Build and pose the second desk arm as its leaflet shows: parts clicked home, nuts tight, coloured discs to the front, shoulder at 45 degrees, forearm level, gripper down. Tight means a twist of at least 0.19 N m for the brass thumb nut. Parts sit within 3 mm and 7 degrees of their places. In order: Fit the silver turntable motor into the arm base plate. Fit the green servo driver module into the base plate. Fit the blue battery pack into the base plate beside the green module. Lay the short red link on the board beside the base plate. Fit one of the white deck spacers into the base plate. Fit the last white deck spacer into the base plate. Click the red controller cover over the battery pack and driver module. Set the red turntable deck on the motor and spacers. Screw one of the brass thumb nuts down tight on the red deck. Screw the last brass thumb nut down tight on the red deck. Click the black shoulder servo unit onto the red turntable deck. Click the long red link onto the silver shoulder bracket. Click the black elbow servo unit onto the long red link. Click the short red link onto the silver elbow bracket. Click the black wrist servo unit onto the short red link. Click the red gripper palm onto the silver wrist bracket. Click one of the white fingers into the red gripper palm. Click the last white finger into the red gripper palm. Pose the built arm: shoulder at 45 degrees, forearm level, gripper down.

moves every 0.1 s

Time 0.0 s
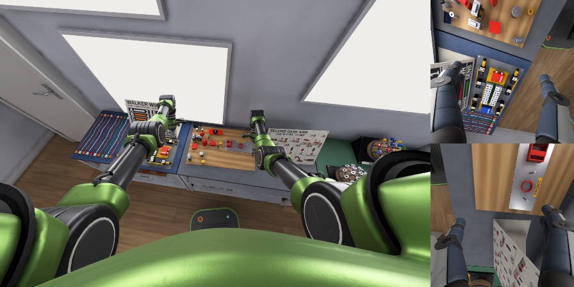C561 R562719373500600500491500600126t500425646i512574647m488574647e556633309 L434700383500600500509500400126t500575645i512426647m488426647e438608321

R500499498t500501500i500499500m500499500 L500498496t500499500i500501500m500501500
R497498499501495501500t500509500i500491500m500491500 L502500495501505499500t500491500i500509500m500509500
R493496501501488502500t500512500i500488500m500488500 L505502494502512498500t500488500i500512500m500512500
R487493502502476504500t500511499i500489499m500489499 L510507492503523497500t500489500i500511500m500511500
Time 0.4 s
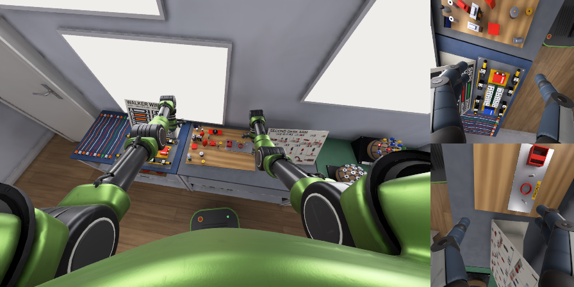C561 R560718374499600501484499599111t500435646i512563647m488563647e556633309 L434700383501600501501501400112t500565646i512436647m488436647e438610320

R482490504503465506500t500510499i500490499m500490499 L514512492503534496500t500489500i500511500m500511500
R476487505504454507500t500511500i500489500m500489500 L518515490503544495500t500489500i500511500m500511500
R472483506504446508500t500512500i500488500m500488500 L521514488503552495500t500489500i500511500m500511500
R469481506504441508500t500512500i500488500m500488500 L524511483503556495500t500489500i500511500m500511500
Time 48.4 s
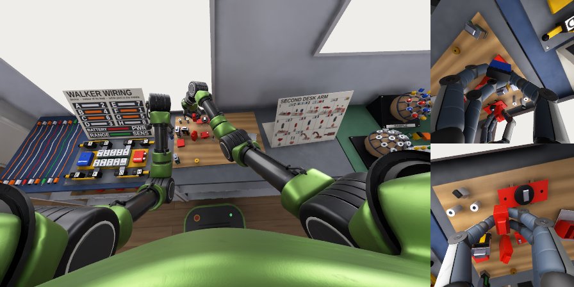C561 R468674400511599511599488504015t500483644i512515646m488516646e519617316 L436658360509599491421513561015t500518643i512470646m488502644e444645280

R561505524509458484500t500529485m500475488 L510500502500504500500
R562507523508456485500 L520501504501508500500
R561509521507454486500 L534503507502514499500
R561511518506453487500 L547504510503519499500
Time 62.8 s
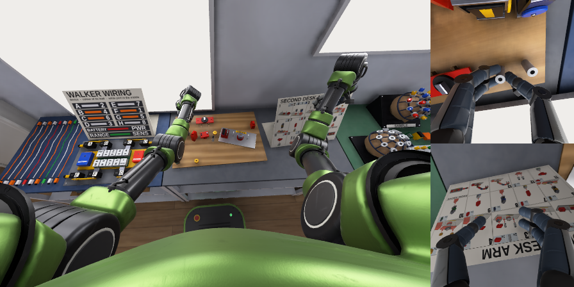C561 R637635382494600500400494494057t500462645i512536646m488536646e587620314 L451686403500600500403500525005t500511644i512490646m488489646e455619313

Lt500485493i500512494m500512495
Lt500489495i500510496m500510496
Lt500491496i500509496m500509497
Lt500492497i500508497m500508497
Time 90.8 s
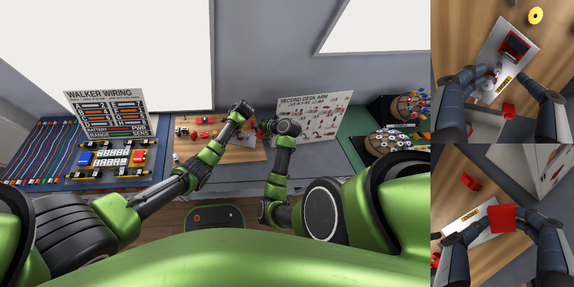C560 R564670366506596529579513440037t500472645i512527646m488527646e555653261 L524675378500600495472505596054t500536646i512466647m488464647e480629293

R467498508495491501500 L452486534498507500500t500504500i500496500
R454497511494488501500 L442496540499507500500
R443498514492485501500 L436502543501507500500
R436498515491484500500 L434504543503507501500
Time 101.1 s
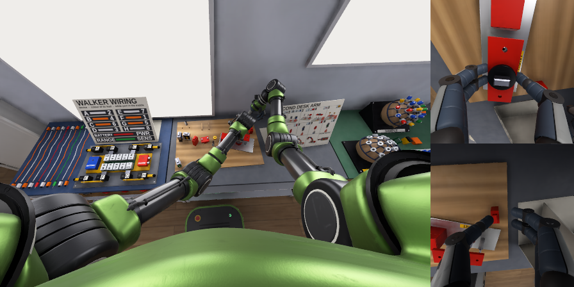C561 R564683404507600501599493513029t500476645i512523646m488523646e564623319 L538688372499600498523502597043t500530645i512470646m488470647e480632288

hold
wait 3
L499499499
hold
Lt500489498
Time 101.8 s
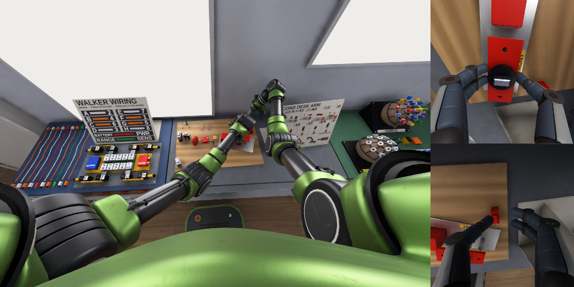C561 R564683404507600501599493513029t500476645i512523646m488523646e564623319 L538689372499600498523503597043t500530645i512470646m488470647e480632288

hold
hold
L499501499
L499503499501499500500
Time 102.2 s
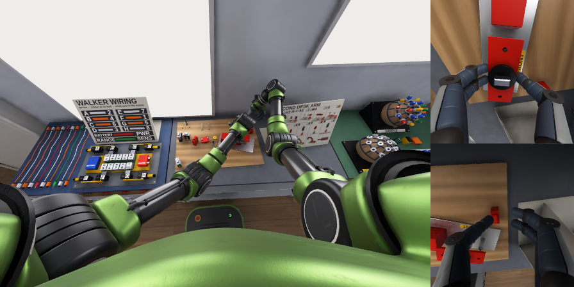C561 R564683404507600501599493513029t500476645i512523646m488523646e564623319 L538689372499600498523503597043t500530645i512470646m488470647e480632288

L499504499
L499505498
L499504498t500490498i500509498m500509498
L499504498
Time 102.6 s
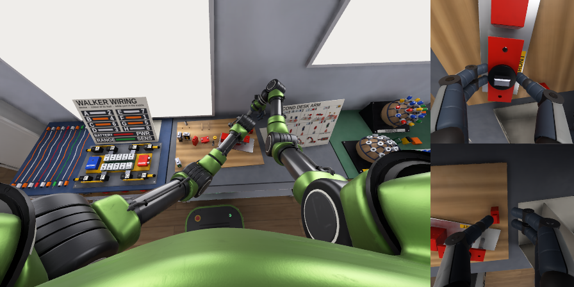C561 R564683404507600501599493513029t500476645i512523646m488523646e564623319 L538691372499600498522502598043t500530645i512470646m488470647e480632287

L499504499
L499503499
hold
L499500499
hold
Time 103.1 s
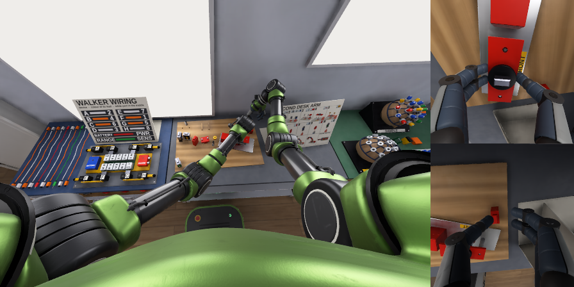C561 R564683404507600501599493513029t500476645i512523646m488523646e564623319 L538692372499600498522502598043t500530645i512470646m488470647e480632287

hold
hold
L499503499
L499507499
L499509499
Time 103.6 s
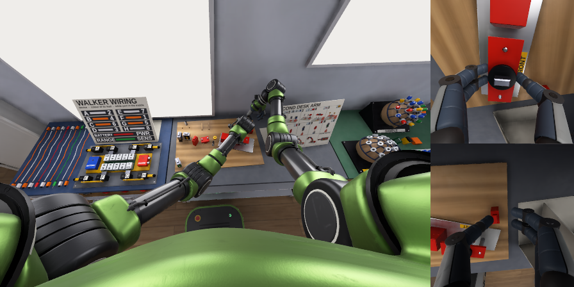C561 R564683404507600501599493513029t500476645i512523646m488523646e564623319 L538694372499600498522502598043t500530645i512470646m488470647e480632287

L499509499
L499506499
L499504499
hold
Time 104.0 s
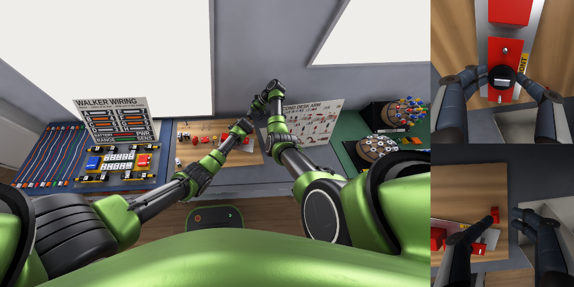C561 R564683404507600501599493513029t500476645i512523646m488523646e564623320 L538696372499600498522502598043t500530645i512470646m488470647e480632288

L499501499
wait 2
L499500499t500492499i500507499m500507499
L499499499t500497500i500502500m500502500
Lt500501500i500499500m500499500
L499498498t500502500i500498500m500498500
L499494498t500503500i500497500m500497500
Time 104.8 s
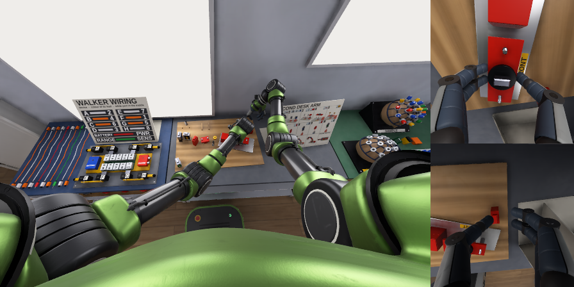C561 R564683404507600501599493513029t500476645i512523646m488523646e564623320 L538696372499600498522502598047t500532646i512468647m488468647e480632288

L498487499501500500500t500504500i500496500m500496500
L489480503502499500500t500505500i500495500m500495500
L477477508503497501500
L459481515504495503500i500498500
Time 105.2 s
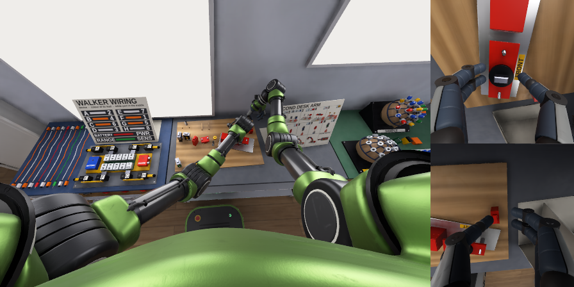C561 R564683404507600501599493513029t500476645i512523646m488523646e563623319 L535691373499600500521500598056t500537645i512464647m488464647e478633287

R498499498 L444486522505494504500
R490500496500497500500 L434491526506493505500
R479501494499494500500 L428493527506492505500
R464503490498490501500 L427493527507492505500
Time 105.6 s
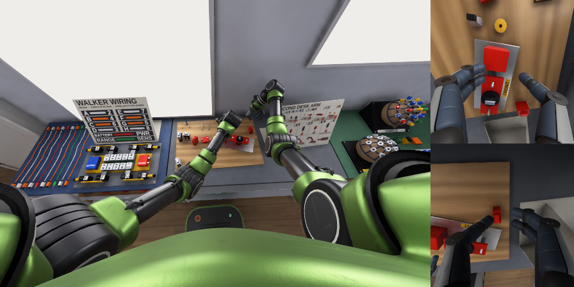C561 R561683403507600501599493516029t500476645i512523646m488523646e563624319 L516687381494600506514495599057t500538645i512463647m488463647e471637286

R451504487497486501500 L426494526508492505500
R439506483497483501500 L426494526508493505500
R432507480497481502500 L426494525509493504500
R428507478498480502500 L426493524509493504500
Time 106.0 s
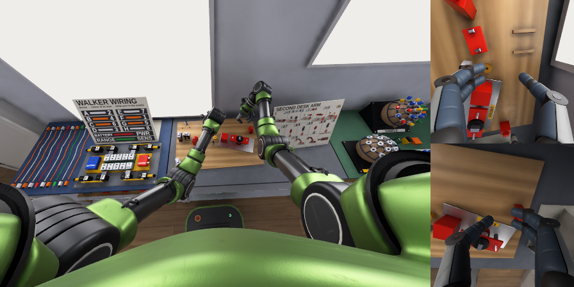C561 R544685398506600499594495533029t500476645i512523646m488523646e555625318 L492685389489598513506487599057t500538645i512463647m488463647e463640285

R426507476498480502500 L427493523509492504500
R426506475499480502500 L435493520508493504500
R426506474499480503500 L445494516507494503500
R427507471500480503500 L460495511506496503500
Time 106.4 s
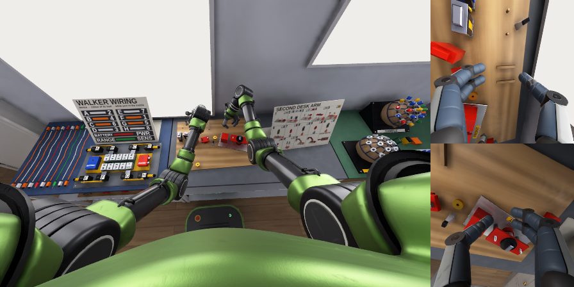C561 R521688391504600499585497553029t500476645i512523646m488523646e545628315 L471683397484596521499479598057t500538645i512463647m488463647e456642285

R431508470500480503500 L472496507
R443513472501482503500 L484497504
R459517476501484502500
R476518484
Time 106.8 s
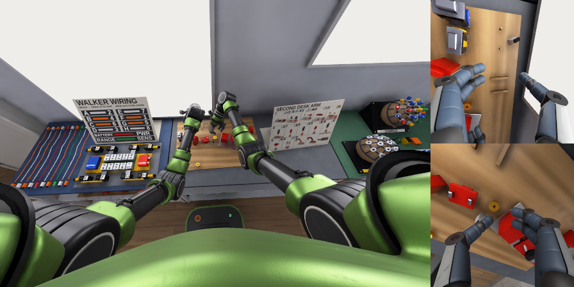C561 R501691382502600500572499569029t500476645i512523646m488523646e537629311 L464683399482595524497476597057t500538645i512463647m488463647e454642285

R489515491500494501500
R496509496500498501500
R499504498
hold
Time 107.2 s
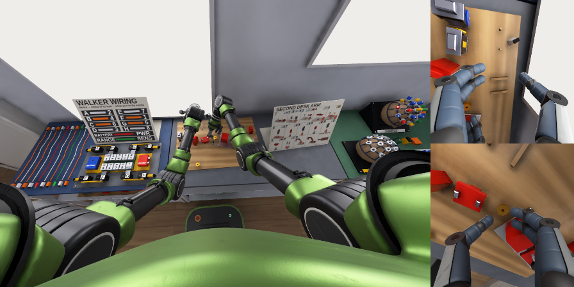C561 R498695380501600500569499573029t500476645i512523646m488523646e535630311 L464683399481595524497475597057t500538645i512463647m488463647e454642285

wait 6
R501499499
L500500500
hold
hold
L500499499
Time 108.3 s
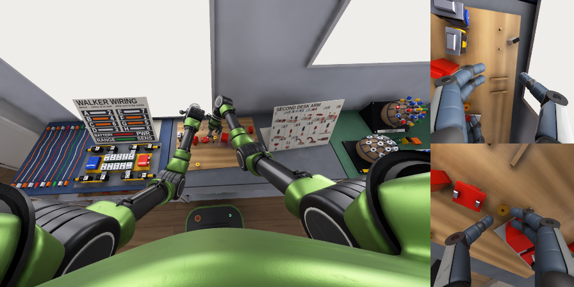C561 R498696380501600500569500573029t500476645i512523646m488523646e535630310 L464683399481595524497475597057t500538645i512463647m488463647e454642285

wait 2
R500507499
R500516499500500501500
R500523499
R500524499
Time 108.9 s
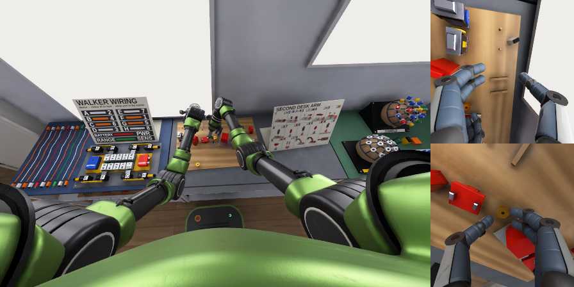C561 R498700380500600500569500573029t500476645i512523646m488523646e535629311 L464683399481595524497475597057t500538645i512463647m488463647e454642285

R500520499
R500514499
hold
hold
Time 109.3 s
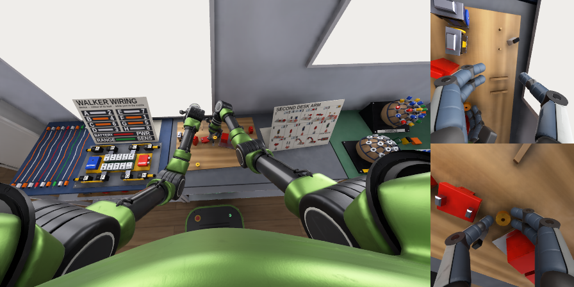C561 R498705380500600500569500573029t500476645i512523646m488523646e535628313 L464683399481595524497475597057t500538645i512463647m488463647e454642285

hold
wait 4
Rt500505500i500496500m500495500
hold
Rt500505500i500496500m500495500
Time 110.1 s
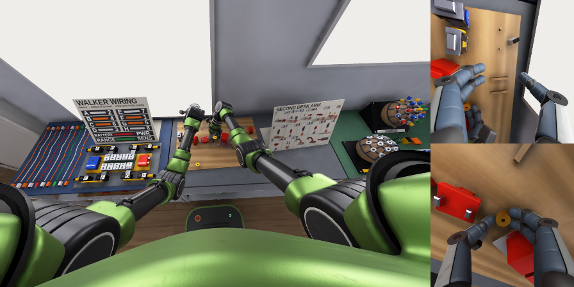C561 R498706380500600500569500573022t500480645i512520646m488519647e535628313 L464683399481595524497475597057t500538645i512463647m488463647e454642285

Rt500505500i500496500m500495500
Rt500505500i500496500m500495500
Rt500499500i500496500m500500499
Rt500506498i500496499m500495498
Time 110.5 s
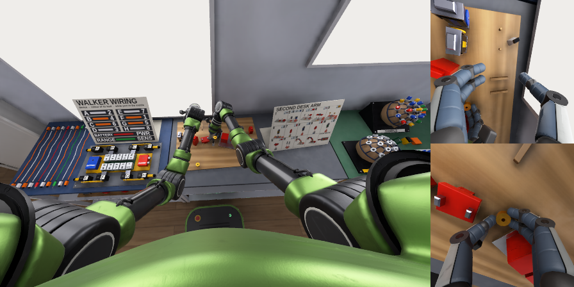C561 R498706380500600500569500573018t500482646i512517647m488517647e535628313 L464683399481595524497475597057t500538645i512463647m488463647e454642285

Rt500519491i500487495m500485494
Rt500526487i500483492m500480492
Rt500523488i500482492
Rt500521490
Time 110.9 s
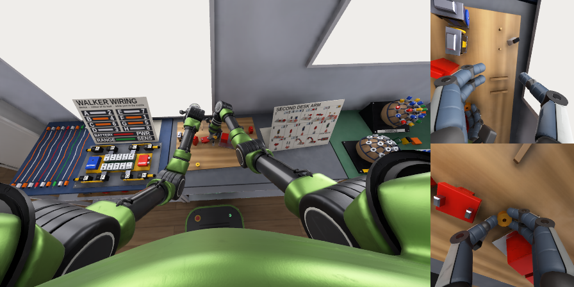C561 R498706380500600500569500573013t500486644i512516646m488516646e535628313 L464683399481595524497475597057t500538645i512463647m488463647e454642285

hold
hold
R500497499 L500497499
R500492499e499490503 L500492499e500493501
R500485499e499482503 L500484499e500484501
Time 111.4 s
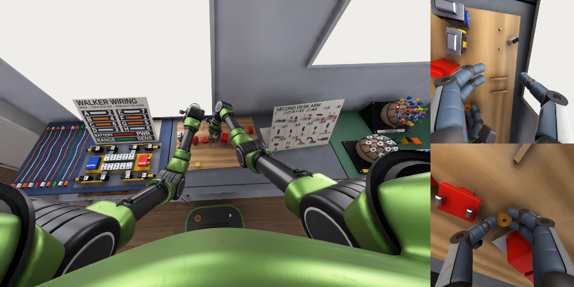C561 R498705380500600500569500573013t500486644i512516646m488516646e535628313 L464682399481595524497475597057t500538645i512463647m488463647e454642285

R500476499e499475502 L500476499e500476501
R500468498e500473501 L500469499e500473502
R500466498e500472501 L500467499e500472502
R500468498e500471502 L500468499e500472502
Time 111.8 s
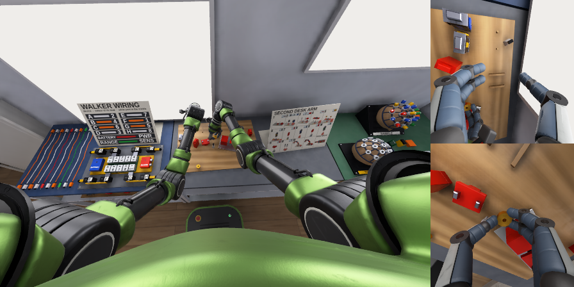C561 R498704380500600500569500573013t500486644i512516646m488516646e535629312 L464681399481595524497475597057t500538645i512463647m488463647e454643285

R500471499e499470503 L500471499e500472502
R500472499e499470503 L500473499e500472501
R500471499e499470503 L500472499e500472501
R500471499e499470503 L500472499e500472501
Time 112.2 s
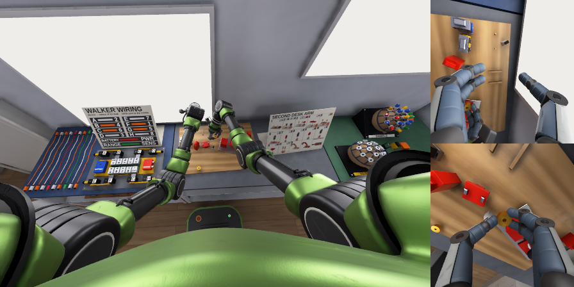C561 R498704380500600500569500573013t500486644i512516646m488516646e535629312 L464681399481595524497475597057t500538645i512463647m488463647e454643285

R501472499e499470503 L500472499e500472501
R501472499e499470503 L500472499e500472501
R501475499t500520491i500481491m500480492e499469504 L500474499e500472501
R500480499e499469505 L500480499e500474501
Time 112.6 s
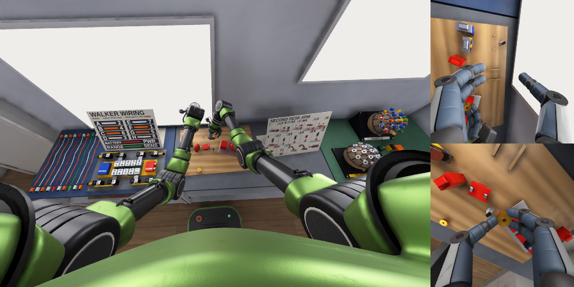C561 R498704380500600500569500573013t500485644i512516646m488516646e535629312 L464681399481595524497475597057t500538645i512463647m488463647e454643285

R500488498e499478505
Re499488504
hold
hold
R500498499501499500500 L500499498t500499500i500501500m500501500
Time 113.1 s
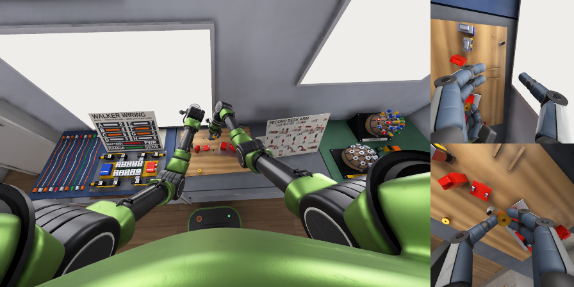C561 R498706380500600500569500573013t500485644i512515646m488516646e535628313 L464683399481595524497475597057t500538645i512463647m488463647e454642285

R502500499503493500500 L500507493499500501500t500491500i500509500m500509500
R504502498505484501500 L499517486496501503500t500496500i500503500m500503500
R507505498509473502500 L497530477492503506500t500485497i500512498m500512498
R510508499512463503500 L496542469489504508500t500495500i500505500m500506500
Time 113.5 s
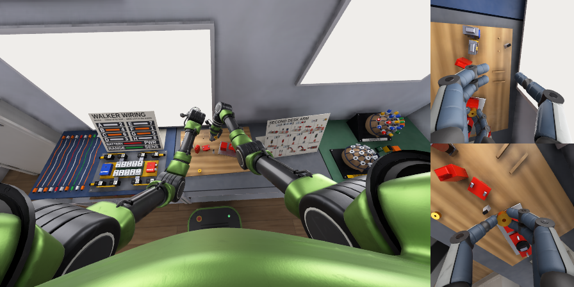C561 R500707380498600507553496584013t500485644i512515646m488516646e535629312 L463689394478596519500481598038t500527644i512472646m488472646e454643283

R513510499514454503500 L495553461487505510500t500496500i500504500
R514511498515448503500 L494558457486506510500t500495499i500504499m500505499
R515510498515445503500 L492556461487506509500t500482494i500514496m500514496
R516509497514443503500 L491548471490505507500t500497500i500503500m500503500
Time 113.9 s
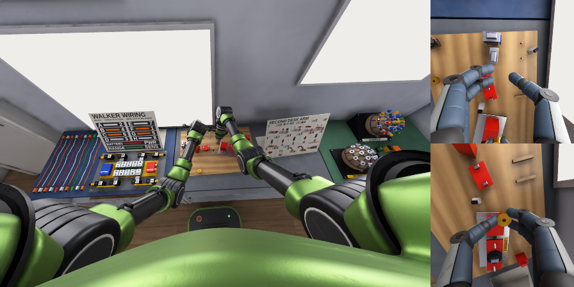C561 R504711381486597519500481598013t500485644i512515646m488516646e536632308 L461707382469595506507496600018t500516642i512481644m488481644e454645278

R516507497513442503500t500523489i500479491m500479491 L492536482t500507503i500497502m500496502
R517506496512441502500t500526486i500477489m500476489 L494524491m500493502
R517505496511441501500t500529484i500475487m500474487 L496513497499501501500
R518504495510441500500 L498505499t500502500
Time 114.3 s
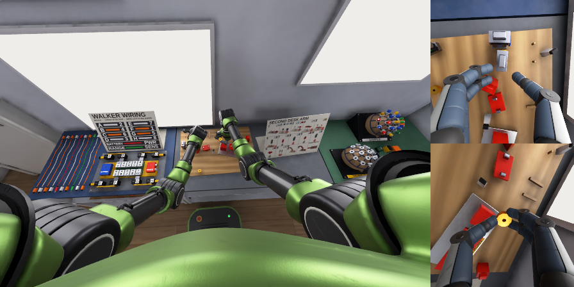C561 R509713381470594518442468575013t500485644i512515646m488515646e539636303 L459715379466594504509500600033t500526646i512476647m488475647e454645277

R518502494510440499500
R518501493509440498500
R518500493509439497500
R518500493509439497500
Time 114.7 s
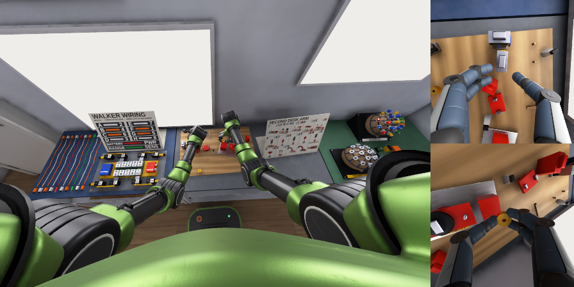C561 R514714379464593505409463519013t500485644i512515645m488515646e541640298 L459716379466594504509500600034t500526645i512475647m488475647e454645278

R518499493509438496500
R518499494509438495500
R517499494509438493500
R517499494509439492500
